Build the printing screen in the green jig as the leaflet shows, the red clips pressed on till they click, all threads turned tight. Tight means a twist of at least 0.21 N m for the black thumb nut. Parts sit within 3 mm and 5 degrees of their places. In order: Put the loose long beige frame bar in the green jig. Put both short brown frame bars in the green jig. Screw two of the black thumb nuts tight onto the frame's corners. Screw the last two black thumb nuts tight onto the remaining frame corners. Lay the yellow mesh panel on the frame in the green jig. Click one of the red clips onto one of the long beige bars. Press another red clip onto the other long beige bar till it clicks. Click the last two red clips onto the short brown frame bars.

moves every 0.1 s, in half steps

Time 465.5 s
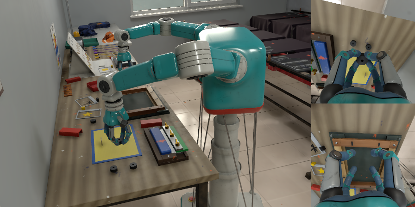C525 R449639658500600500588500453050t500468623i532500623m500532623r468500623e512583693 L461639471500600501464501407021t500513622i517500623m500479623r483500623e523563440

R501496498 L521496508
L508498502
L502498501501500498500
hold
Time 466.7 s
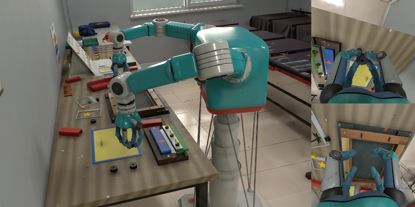C525 R442638646500600500592500462051t500468623i532500623m500532623r468500623e503583688 L473638462501600500472501404021t500513623i517500623m500479623r482500623e535563437

B501504547
R498498499 L501498498 B501506552
B501507557
B500509562
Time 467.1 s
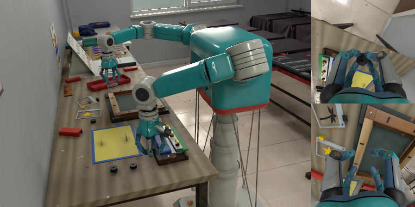C525 R430639624500600500597500478051t500468623i532500623m500532623r468500623e485583676 L492639448501600500488501401021t500513623i517500623m500479623r482500623e556563433

R501498498 B500511567
B500514571
L501498498 B501516573
B501519574
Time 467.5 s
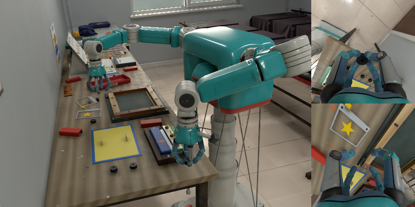C525 R421639596500600500600500497051t500468623i532500623m500532623r468500623e463583656 L517639435500600501508501400021t500513623i517500623m500479623r482500623e586563434

R500498500 B501522574
Li483500491m499516493r513500494 B501525575
R500498500 Lm499516493 B502527579
L502498499t500489494m499516493 B503530582
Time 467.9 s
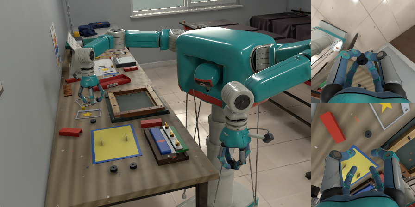C525 R419639562500600500598500520051t500468623i532500623m500532623r468500623e445583630 L548638428500600501531501405021t500513623i517500623m500479623r482500623e616563443

Lm499516493 B504533581
Lm499517493 B506535577
Lm499517493 B507538568
Lm498517492 B507541557
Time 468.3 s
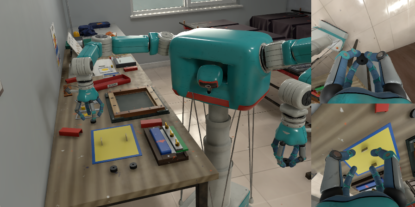C525 R427639517500600500587500549051t500468623i532500623m500532623r468500623e432583593 L591639428500600501558501418021t500513622i517500623m500479623r482500623e648563460

Lm498517492 B506543550
Lm498517492 B506546545
L500498500m498517492 B505548539
Lm498517492 B504550534
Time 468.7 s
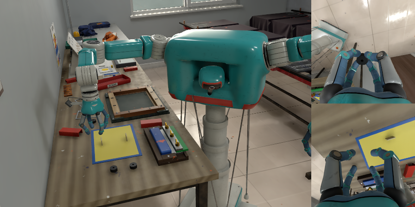C525 R437639490500600500577500564051t500468623i532500623m500532623r468500623e428583565 L615639433500600501572501431021t500513622i517500623m500479623r482500623e666563477

L498498500m498517492 B503552530
Lm498517492 B503554523
R500498500 Lm498517492 B503555515
Lm498517492 B502557509
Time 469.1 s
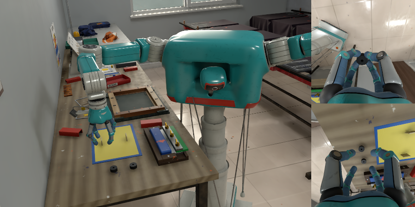C525 R447639473500600500568500574051t500468623i532500623m500532623r468500623e429583545 L630639438500600501580501441021t500513622i517500623m500479623r482500623e676563489

Lm498517492 B501558501
R498496506 L498496502m498517492 B500559497
Lm498517492 B499559498
Lm498517492
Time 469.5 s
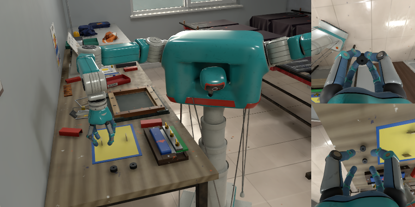C525 R446639473500600500568500573051t500468623i532500623m500532623r468500623e428583543 L629639438500600501580501440021t500513622i517500623m500479623r482500623e676563490

Lm498517492
Lm498517492
Lm498517492
Lm498517492
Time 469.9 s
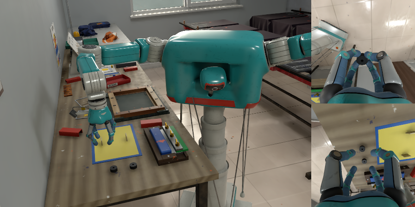C525 R446639473500600500568500573051t500468623i532500623m500532623r468500623e428583544 L629639438500600501580501440021t500513622i517500623m500479623r482500623e676563489

Lm498517492
Lm498517492
Lm497517492
Lm497517492r512501495
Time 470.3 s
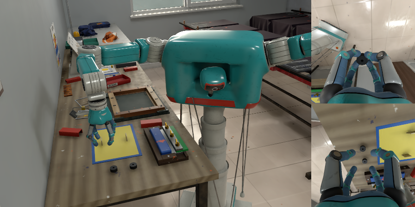C525 R446639473500600500568500573051t500468623i532500623m500532623r468500623e428583543 L630639438500600501580501440021t500513622i517500623m500479623r482500623e676563489

R502498502 Lm497517492 B500500500
R506514504500498500500 Lm497517492
R514538504500494500500 Lm497517492
R518564502500492500500 L502500500t499489494m497517492r513501494
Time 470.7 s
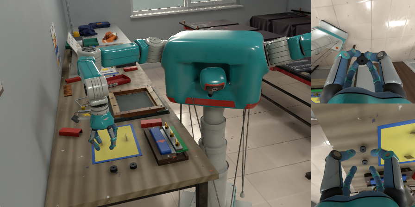C525 R448645472500600501566499575051t500468623i532500623m500532623r468500623e428585542 L629639437500600501580501440021t500513622i516500623m500479623r482500623e676563489

R526574510498490500500 L502496504t499489494m497517492
R520566512 Lt499489494m497517492
R514548504500496500500 L498498500t499489494m497517492
R508524500500496500500 Lt499489494m497517492
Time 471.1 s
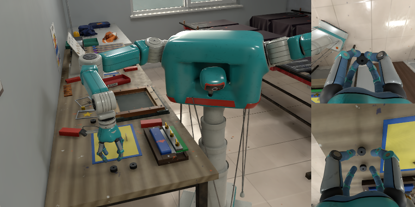C525 R452658474500600500562500578051t500468623i532500623m500532623r468500623e429592542 L629639438500600501580501440021t500513622i516500623m500479623r482500623e676563489

R504508504 L500498500t499489494m497517492
L500496502t499489494m497517492
Lt499489494m497517492
Rt500502500i498500500m500497500r503500500 Lt499489494m497517492
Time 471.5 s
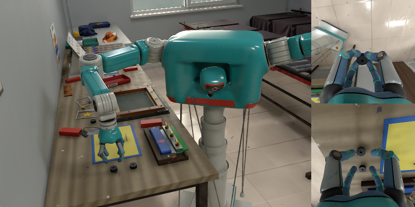C525 R452658474500600500562500579050t500468623i532500623m500532623r468500623e429593542 L629639438500600501580501440021t500513622i516500623m500479623r482500623e676563489

R498508496t500505500i495500500m500495500r505500500 Lt499489494m497517492
R494522490m500495500r506500500 Lt499489494m497517492
R494536492t500505500i495500500m500495500r506500500 Lt499489494m497517492
R496544498t500505500i495500500m500495500r506500500 Lt499489494m497517492
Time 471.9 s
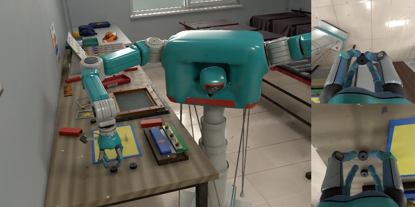C525 R451665473500600500562500579039t500474623i527500623m500526623r474500623e430596541 L629639438500600501580501440021t500513622i516500623m500479623r482500623e676563489

R500536502t500505500i495500500m500495500r506500500e504514496 Lt499489494m497517492
R500520502t500505500i495500500m500495500r506500500 Lt499489494m497517492
R500506500t500505500i495500500m500494500r506500500 Lt499489494m497517492
R500502502t500505500i495500500m500494500r506500500 Lt499489494m497517492
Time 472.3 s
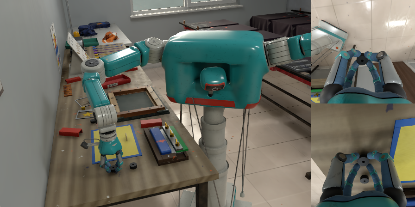C525 R451669472500600500562500579027t500480623i521500623m500520624r481500624e430598540 L629639438500600501580501440021t500513622i516500623m500479623r482500623e676563489

Rt500505500i495500500m500494500r506500500 Lt499489494m497517492
Rt500501500i499500500m500498499r502500499 Lt499489494m497517492
Rt500505497i491500496m500491495r509500495 Lt499489494m497517492
Rt500511494i483500491m500483491r518500490 Lt499489494m496517492
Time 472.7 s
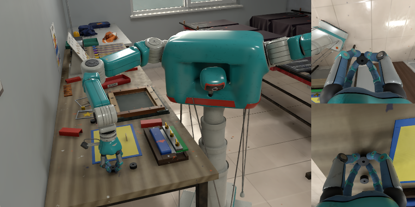C525 R451669473500600500562500579023t500481623i520500623m500518623r483500623e430598540 L629639438500600501580501440021t500513622i516500623m500479623r482500623e676563489

Rt500516491i477500487m500477487r523500486 Lt499489494m496517492
Rt500515492r522500487 Lt499489494m496517492
Lt499489494m496517492
R502488500t500510495i484500492m500484492r517500492 L484496508500502500500t499489494m496517492
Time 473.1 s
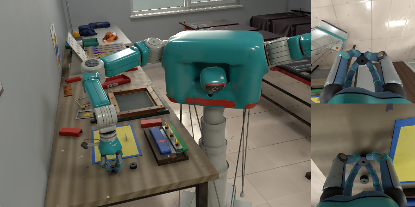C525 R451669473500600500562500579021t500483622i518500622m500517622r484500622e430598540 L629639438500600501580501440021t500513622i516500623m500479623r482500623e676563489

R502478500t500509496i485500493m500485493r515500493 L462496518498504500500t499489494m496517492
R500464502 L436498528498506500500t499489494i484500492m496517492r514500494
R498452502r516500492 L416498538500506500500t499489494m496517492
R500442500500496500500 L400496543500508500500t499489494m496517492
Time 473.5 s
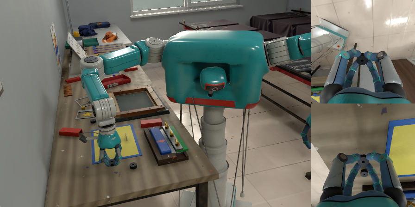C525 R451661472500600500562500579022t500482622i519500622m500517623r483500623e430595541 L614639444500600500578500437021t500513622i517500623m500479623r482500623e671562486

R500440502500490500500 L390496545500510502500t499489494m496517492e440482462
R500438504500490500500 L386498549500510502500t499489494m496517492e428480460
R498438508500490500500 L388498549500508500500t499489494m496517492e420484460
R498440516500490500500 L388498549500508500500t499489494m496517492e414488462
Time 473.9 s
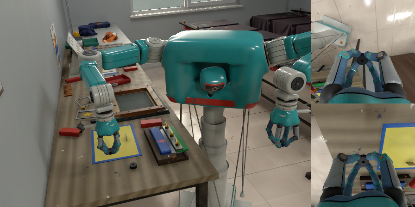C525 R450648474500600500555500583022t500482622i519500622m500517623r483500623e429589542 L590639455501600500573500432021t500513622i517500623m500479623r482500623e656558477

R494444526500490500500 L386496549500510502500t499489494m496517492e408490465
R490452538500488500500 L386496551500510502500t499489494m496517492e402492471
R488460546500488500500 L386496551500510502500t499489494m496517492
R486472552502490500500 L388496549500510500500t499489494m496517492
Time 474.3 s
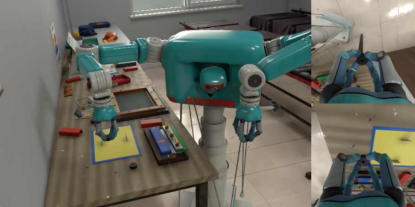C525 R448639482500600500548500588022t500482622i519500622m500517623r483500623e425583549 L566639465500600500568500426021t500513622i517500623m500479623r482500623e635556471

R486482554502490500500 L388496549500510500500t499489494m496517492
R486490558500490500500 L386498549500508502500t499489494m496517492
R486494560500490500500 L388498549500508502500t499489494m496517492
R486496560500490500500 L388496549500510500500t499489494m496517492
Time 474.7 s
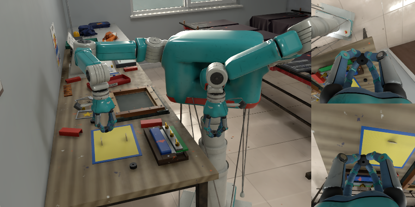C525 R445638494500600500541500591022t500482622i519500622m500517623r483500623e420581560 L541639476500600500563500422021t500513622i517500623m500479623r482500623e611558470

R486498558500490498500 L390496547500510500500t499489494m496517492
R486498552500490498500 L398496544500508502500t499489494m496517492
R488496546500492500500 L414496538498508502500t499489494m496517492
R492496536500494500500 L436496530t499489494m496517492
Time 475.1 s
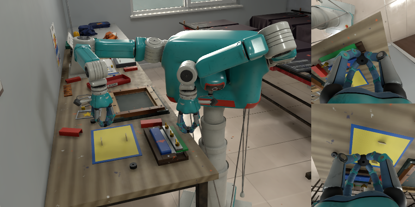C525 R442638505500600500535500594022t500482622i519500622m500517623r483500623e417579572 L520639485500600500557500418021t500513622i517500623m500479623r482500623e590561475

R496498524500496500500 L456498522500504500500t499489494m496517492
R498498512 L478498512t499489493i485500492m496517491
R500498504502498500500e500492504 L494498504t499489493m496517491
L500498500500500502500t499489494m496517492
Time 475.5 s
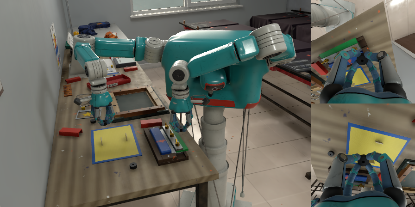C525 R441638507500600500534500594022t500482622i519500622m500517623r483500623e416578575 L516639487501600500556500417020t500513622i517500623m500479623r482500623e585563478

Lt499489494m496517492
Lt499489494m496517492
Lt499489494m495517492 B499500496
Lt499489494m495517492 B497500489
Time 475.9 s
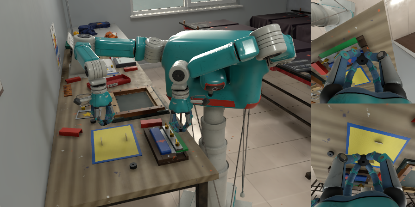C525 R441638508500600501534499594022t500482622i519500622m500517623r483500623e417578575 L516639487500600500556500417020t500513622i517500623m500479623r482500623e585563478

Lt499489494m495517492 B494500480
Lt499489494m495517492r514501493 B491499472
R500496506 Lt499489494m495517492 B489498465
L500496502t499489494m495517492 B487498455
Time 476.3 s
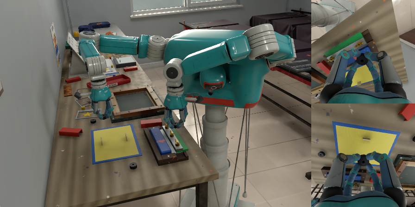C525 R439638520500600500541499591022t500482622i519500622m500517623r483500623e419578589 L512639494500600500550500413020t500513622i517500623m500479623r482500623e579563479

Rt500510495i485499493r516499492 Lt499489494m495517492 B484497445
R498498502 Lt499489494m495517492 B482495437
Ri485499493m500485493r516499492 L500498502t499489494m495517492 B481494427
R500496502498502500500i485499493r516499492 Lt499489494m495517492 B479493416
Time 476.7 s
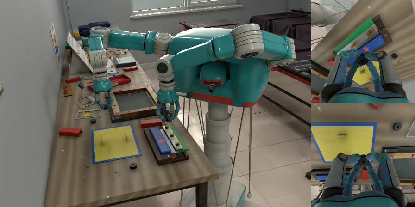C525 R437638544500600500553500585022t500482622i519500622m500517623r483500623e427578616 L505639508500600500537500407020t500513622i517500623m500479623r482500623e570563484

Ri485499493r516499492 Lt499489494m495517492 B478492405
R501498502i485499493r516499492 Lt499489494m495517492 B476491396
R501498502i485499493r516499492 L499498503t499489494m495517492 B475489392
Ri485499493r516499492 Lt499489494m495517492 B475486392
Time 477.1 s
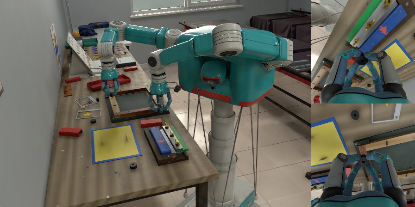C525 R440638584500600499573500569022t500482622i519500622m500517623r483500623e445577651 L497639532500600500514500401020t500513622i517500623m500479623r482500623e556563492

R500498500i485499493r516499492 Lt499489494m495517492 B476485390
Ri485499493r516499492 Lt499489494m495517492 B475483389
Ri485499493r516499492 Lt499489494m495517492 B475481392
Ri485499493r516499492 Lt499489494m495517492 B476478399
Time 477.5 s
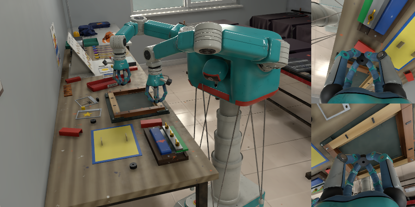C525 R450638620500600499587500550022t500482622i519500622m500517623r483500623e472577684 L495639556500600500490500400020t500513622i517500623m500479623r482500623e542563503

Ri485499493r516499492 Lt499489494m495517492 B477476402
Ri485498493r516498492 Lt499489494m495517492 B479474404
Ri485498493r516498492 Lt499489494m495517492 B480472411
Ri485498493r516498492 Lt499489494m495517492 B481470417
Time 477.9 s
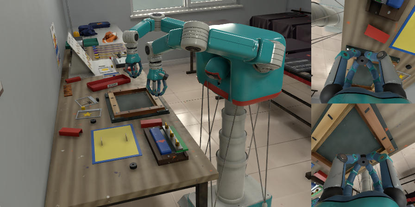C525 R462638643500600499594500535022t500482622i519500622m500517623r483500623e498577706 L495639573500600500474500404020t500513622i517500623m500479623r482500623e533563514

Ri485498493r516498492 Lt499489494m495517492 B483468426
R498498499i485498493r516498492 Lt499489494m495517492 B485466434
Ri485498493r516498492 Lt499489494m495517492r515501493 B488465443
Ri485498493r516498492 Lt499489494i485501493m495517492 B490463453
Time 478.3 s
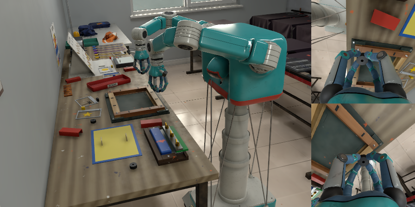C525 R474638660500600499598500521022t500482622i519500622m500517623r483500623e517578716 L498639586500600500461500408020t500513622i517500623m500479623r482500623e527563522

Ri485498493r516498492 L501496498t499489494i485501493m495517492 B493462468
R499496497i485498493r516498492 Lt499489494i485501493m495517492
Ri485498493r516498492 L503496499t499489494i485501492m495517492
R500498500500498500500i485498493r516498492 Lt499489494i485501492m495517492
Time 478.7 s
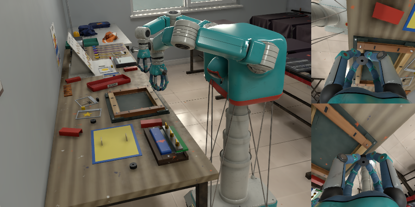C525 R478638664500600499598500518022t500482622i519500622m500517623r483500623e524577719 L498639589500600500457500410020t500513622i517500623m500479623r483500623e525563525

Ri485498493r516498492 Lt499489494i485501492m495517492r515501493
Ri485498493r516498492 Lt499489494i485501493m495517492r515501493
Ri485498493r516498492 Lt499489494i485501493m495517492r515501493
Ri485498493r516498492 Lt499489494i485501493m495517492r515501493
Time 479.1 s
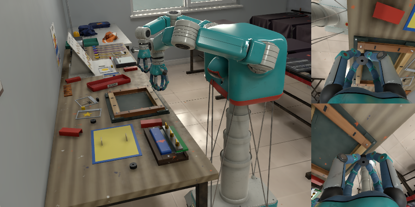C525 R478638664500600500598500518022t500482622i519500622m500517623r483500623e525578719 L499639589500600500457500410020t500513622i517500623m500479623r483500623e525563525

R503496499i485498493r516498492 Lt499489494i485501492m495517492r515501493
Ri485498493r516498492 Lt499489494i485501492m495517492r515501493
Ri485498493r516498492 Lt499489494i485501492m495517492r515501493 B500500500
R501510503500494500500i485498493r516498492 L502510501500494500500t499489494i485501493m495517492r515501493
